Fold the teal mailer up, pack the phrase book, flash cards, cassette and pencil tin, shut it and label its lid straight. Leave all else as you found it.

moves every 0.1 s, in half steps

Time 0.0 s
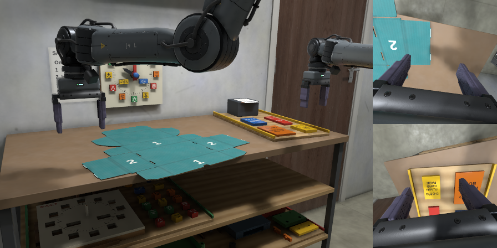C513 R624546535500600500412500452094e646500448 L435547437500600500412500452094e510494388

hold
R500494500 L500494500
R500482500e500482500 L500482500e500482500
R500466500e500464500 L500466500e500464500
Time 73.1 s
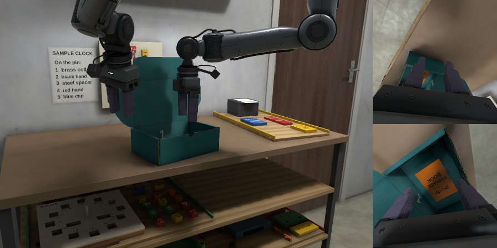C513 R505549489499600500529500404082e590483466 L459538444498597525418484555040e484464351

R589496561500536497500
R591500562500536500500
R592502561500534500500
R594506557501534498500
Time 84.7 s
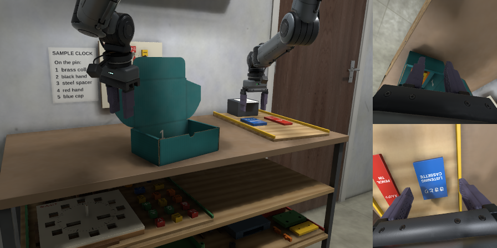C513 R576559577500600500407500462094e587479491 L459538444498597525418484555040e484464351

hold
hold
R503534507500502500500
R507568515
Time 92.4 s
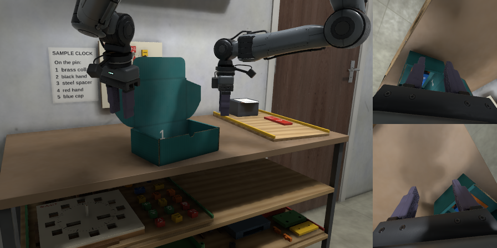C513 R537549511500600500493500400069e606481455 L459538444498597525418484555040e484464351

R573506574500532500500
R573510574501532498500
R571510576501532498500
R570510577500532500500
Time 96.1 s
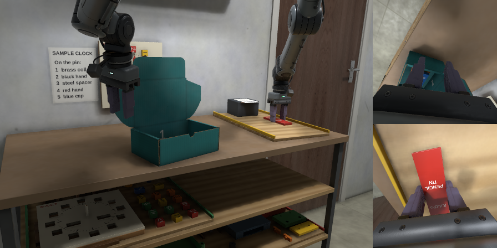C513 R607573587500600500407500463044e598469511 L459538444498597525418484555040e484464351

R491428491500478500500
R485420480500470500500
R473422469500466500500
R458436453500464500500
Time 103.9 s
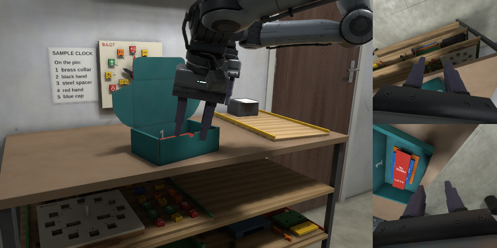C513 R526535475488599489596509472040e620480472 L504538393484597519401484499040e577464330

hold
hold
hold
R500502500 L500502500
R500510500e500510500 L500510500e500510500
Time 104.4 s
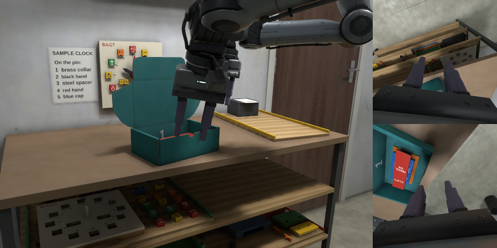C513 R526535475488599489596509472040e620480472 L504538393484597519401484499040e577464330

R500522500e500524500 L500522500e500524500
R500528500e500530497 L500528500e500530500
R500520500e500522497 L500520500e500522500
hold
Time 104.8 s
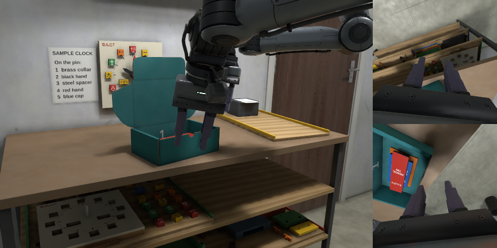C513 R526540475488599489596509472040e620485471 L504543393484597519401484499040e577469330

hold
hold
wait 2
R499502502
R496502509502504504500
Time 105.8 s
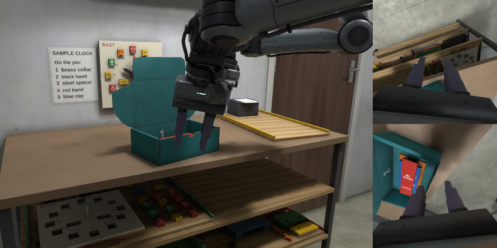C513 R523542481478597492592518465040e622485480 L504543393484597519401484499040e577469330

R478502558498518523500e517496583
R479500561494518523500e518490584
R481494560489518522500e517484593
R486488564485516521500e517476600
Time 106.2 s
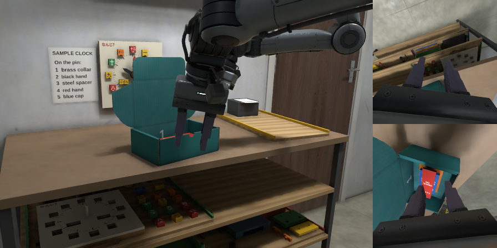C513 R519542495461592492582530452040e626483499 L504543393484597519401484499040e577469330

R492482563479514519500e518468602
R499476560475514514500e516460602
R505472555473514510500e514454598
R511468550472512505500e513450593
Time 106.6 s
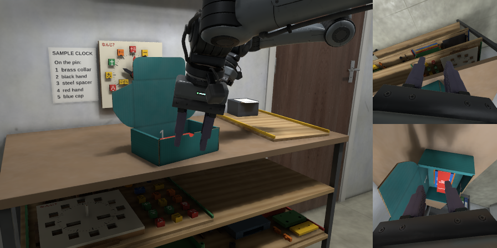C513 R518537508450585482572530438040e630475521 L504543393484597519401484499040e577469330

R518466547470510501500e508446585
R520464544471510496500e507444576
R522466538473508493500e505446565
R524468532477508491500e503450554
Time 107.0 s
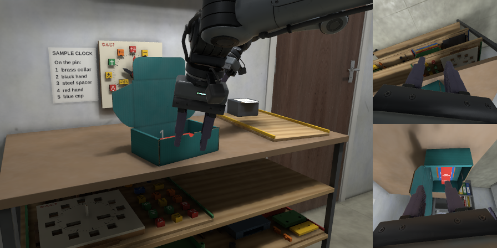C513 R523529518450580468568514428040e631463538 L504543393484597519401484499040e577469330

R522472528480506490500e503458544
R517476522483506493500e501466533
R512482514489504495500e502476521
R507490505495502497500e499486512
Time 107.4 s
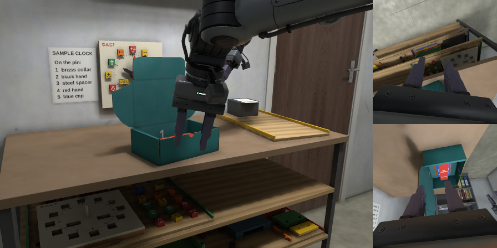C513 R527524522453579461565501424040e632455545 L504543393484597519401484499040e577469330

R502498501
hold
hold
R498500503 L495498504500502500500
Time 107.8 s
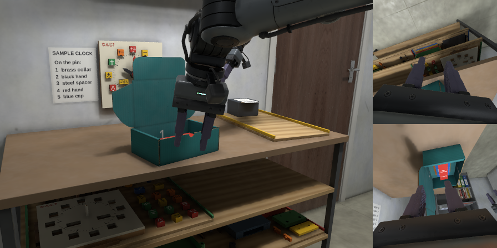C513 R527523523453579460564500424040e632455546 L504543393484597519401484499040e577469330

R487500515 L463490520498514499500e424530503
R475500529 L427480537498526496500e344546505
R464498536 L405472540496532495500e299534506
R468498534 L408470543495534494500e289504509
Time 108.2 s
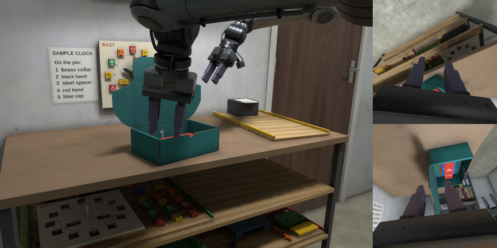C513 R521523529453579460564500424040e627456547 L489538401490597520403486518040e549476331

R482500522 L417472547495534494500e292470506
L422472550495532494500e305446511
L433472556495530494500e328438527
L444472565496528495500e355438549
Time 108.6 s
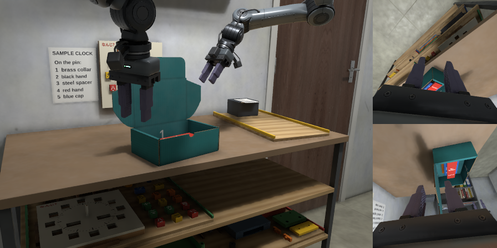C513 R520523530453579460564500424040e625456548 L473532413498598517409491541040e508467334

L451472578496528495500e376442567
L457470587495526497500e392444583
L465468593497524498500e408448591
L472470598498524496500e425450599
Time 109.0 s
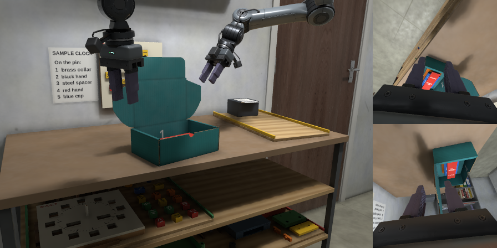C513 R520523531453579460564500424040e625456548 L464526433504599514419495558040e484455351

L475470600498524496500e437450605
L475470600497524498500e447444609
L476470599497522498500e454436612
L474472599498522496500e466430616
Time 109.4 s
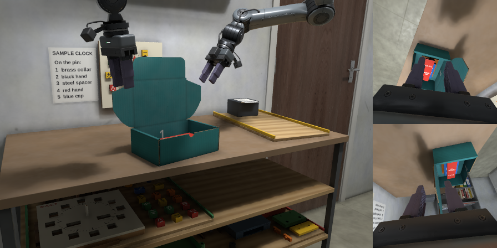C513 R520523531453579460564500424040e625456548 L459520454509599511430499571040e472442375

L464478595498518496500e480428618
L452486591498510499500e494430621
L454492568499504502500e507450596
L475494531e507476545
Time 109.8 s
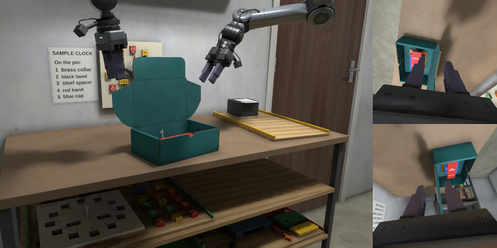C513 R520523531453579461564500424040e625456548 L450517472511599509436500576040e470428401

hold
hold
hold
hold
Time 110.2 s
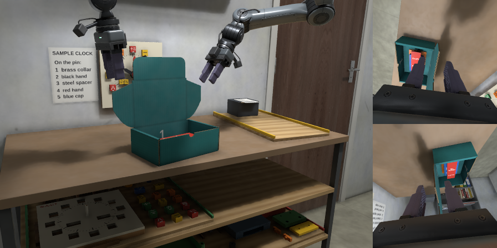C513 R520523531453579460564500424040e625456548 L450517471510599509435500576040e471427402

R487522491 L501530506500502500500
R473546479 L502558511
R469552475 L506564509
R473542479500502500500 L505554506
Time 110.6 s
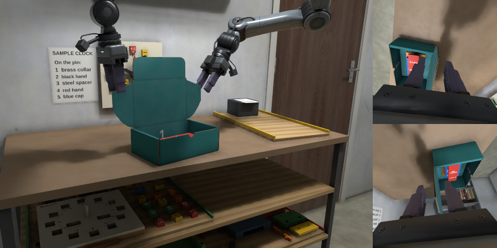C513 R515532526453579460564500424040e620461545 L451528473511599508436500577040e474432406

R484524488 L503532502
R496510495 L500510500
L499500502
R500500500500500500460 L500500500500500500460
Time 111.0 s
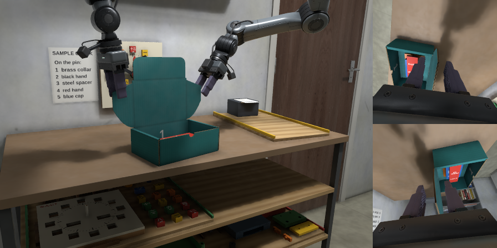C513 R513534525453579461564500423040e618464543 L451531473511599508436500577040e475434408

L500500500
hold
hold
L500500500
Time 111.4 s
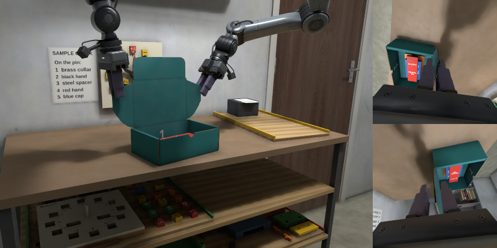C513 R513534525453579460564500423019e618464543 L451531473511599508436500577005e475434408

hold
hold
hold
R502500501500502500500 L501500498502498501500
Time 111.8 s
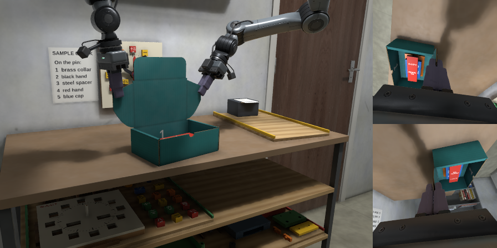C513 R513534525452579461564500423006e618464543 L451531473511599508436500577002e476434408

R506500495500514500500 L505500496502486501500
R508500489500528500500 L509500491500472500500
R510500483500534500500 L511500488500464500500
R508500481500536500500 L514500488500464500500
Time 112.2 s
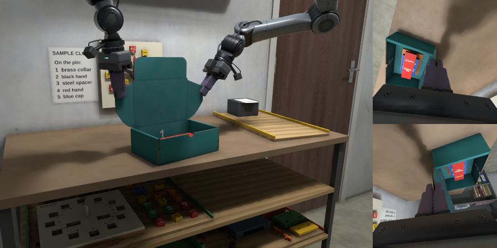C513 R515534523446579471547500412006e625465539 L453531471508599511421500562002e474436402

R507500480500536500500 L513500489500464500500
R506500482500536500500 L515500493500464500500
R504500481500536500500 L516500494501464498500
R501500481499536502500 L516500494500464497500
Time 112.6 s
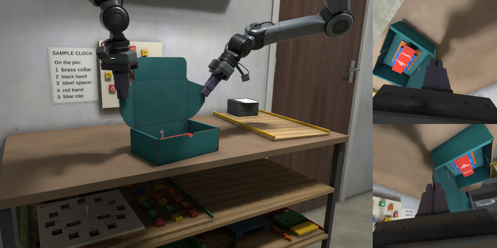C513 R517534519440579487521500402006e633467531 L456531469505599513407499538002e473439395

R500500480499536502500 L517500497498464499500
R498500479502536501500 L518500498500464500500
R495500479502536501500 L518500498500466500500
R495500479500536500500 L518500498501466498500
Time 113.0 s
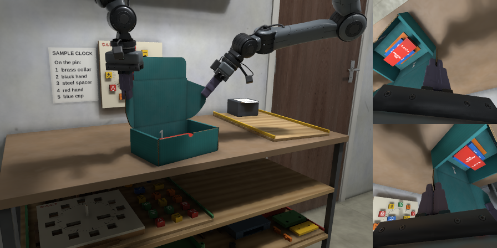C513 R517534515439579504493500400005e638472520 L459531468501599514401499511002e474443390

R494500481500534500500 L519500501501466498500
R492500480500534500500 L519500504501466498500
R492498480500536500500 L521500505501466498500
R491498481502536501500 L521500505500466500500e504508501
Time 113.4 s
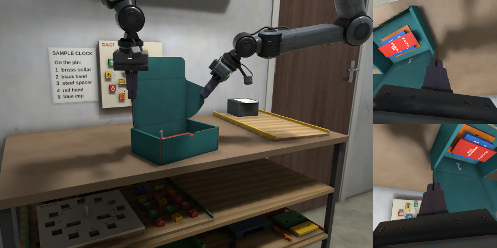C513 R516534511443579521466500406002e637477509 L463531469498599513401500484002e475446389

R488500482499534502500 L518502506500466500500
R487500483499534502500 L517502504501466498500
R487500483499536502500 L515500506500464500500
R486500482500536500500 L515500506500464500500
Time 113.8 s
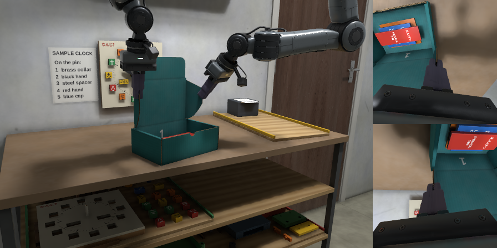C513 R514534508450579536442500419002e628483501 L466531470494599512409500458002e477448389

R486500482502536501500 L515502506503466500500
R486502482502534504500 L515502506503466502500
R487502483504534505500e444514421 L515502506505464503500
R489502485505532506500e453508407 L515504506508466503500
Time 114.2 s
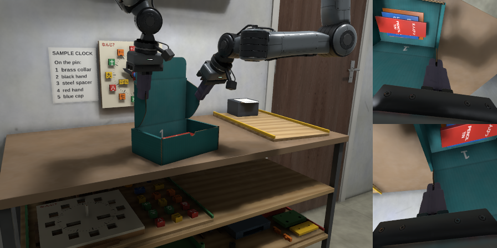C513 R512535504459577550423500437002e614487487 L470531471489599513424500435002e479451390

R500510483513522512500e489500429 L516512494515480510500
R511518481523508519500e526492453 L519518484523494519500
R518522481528500523500e538490463 L522524476528500523500
R516524482528500523500e527492465 L520526475530500524500
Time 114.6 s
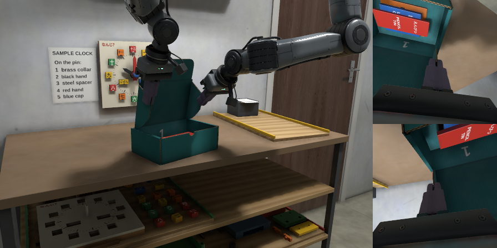C513 R514539500452560564419498441002e617486475 L474535468474592529427501431002e481456375

R512524484527500521500e511494474 L518528478528500523500
R512526484527500521500e497498480 L517528480527500521500
R510526485527500521500 L516530482527500521500
R508526489525500520500 L514532483525502520500
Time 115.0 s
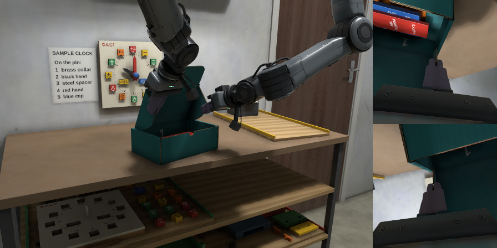C513 R517545497444538574420496441002e617486470 L477540464459579547427503431002e482456360

R504516491517500514500e477498474 L508522486517502514500
R501506496508500506500 L503510492
hold
hold
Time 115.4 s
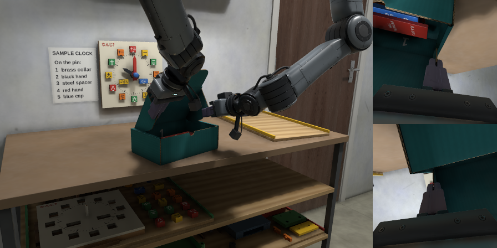C513 R517546496442531575420496440002e614485467 L478542463456574551427504432002e483456359

hold
hold
L500502500500500500514
hold
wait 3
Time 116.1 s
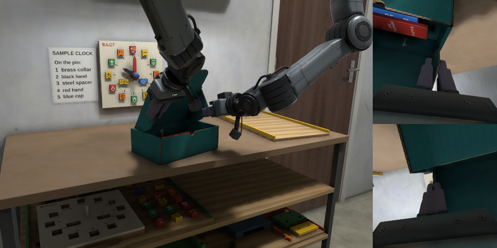C513 R517546496442532575420496440002e614485467 L478542463456574551427504432016e483456359

L500500500
L502492494497504500500
L510472475492516501500
L512454462488526503500
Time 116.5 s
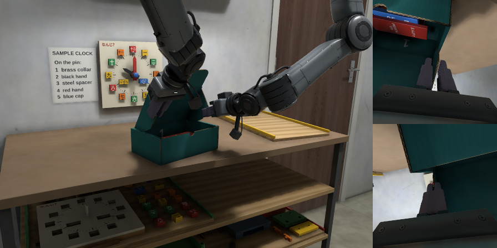C513 R517546496442532575420496440002e614485467 L479540461459576551423501436016e482454356

L505456459485530504500e479450458
R499498502 L497466463484530506500e479452468
L492470467484530506500
L492472470485532504500
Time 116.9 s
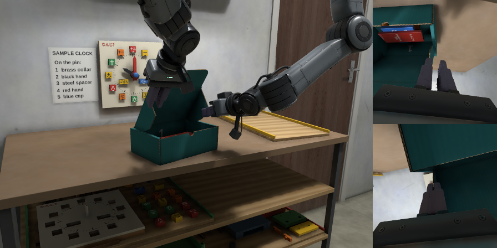C513 R517546496442532575420496440002e614485468 L479531452467580550411491455016e478443348

L491470474483532503500
L491470479482530504500
L490468486484530506500
L492466494484532506524
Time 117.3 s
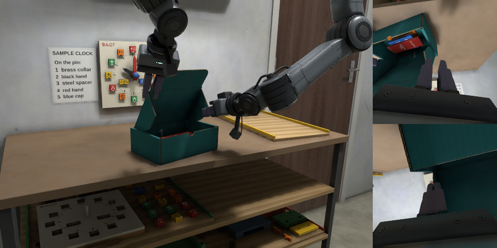C513 R517546496442532575420496440002e615485468 L477525447475585547404484479016e475435345

L493462503482532504500e475462524
L493460510482530504500e474464533
L494460515482530504500e473464537
L494458518482530504500
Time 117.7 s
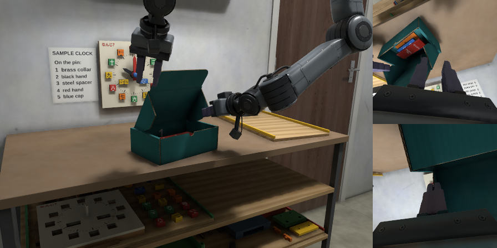C513 R517546496442532575420496440002e614485468 L476516448483590540402479505038e470427351

L497456522484530506500
L499458526485532504500
L502462531483532503500
L507466539482530504532
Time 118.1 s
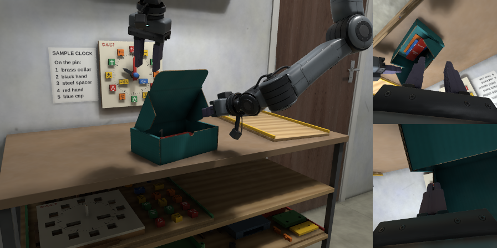C513 R517546496442532575420496440002e614485468 L476507454488594533407478530040e465420362

L517472552484530506500
L531480564484530506500e493476606
L541488576484530506500e503480623
L546494584485528504500e516486629
